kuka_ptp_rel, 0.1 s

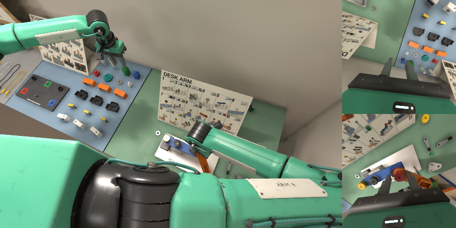R joints 18 73 -66 132 -136 70 98, 294 -332 158, 0 0 -100, -59 -81 0, 45. L joints 85 21 -97 86 -95 81 -125, 622 47 321, 0 0 -100, 19 98 0, 37. Torso joints 870. Base. Camera 89 -326 968, 41 15 -90, 11 -99 -11

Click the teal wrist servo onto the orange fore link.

R: PTP_REL {A1 0.83, A2 0.08, A3 -0.96, A4 0.02, A5 0.04, A6 -0.16, A7 -10.38}
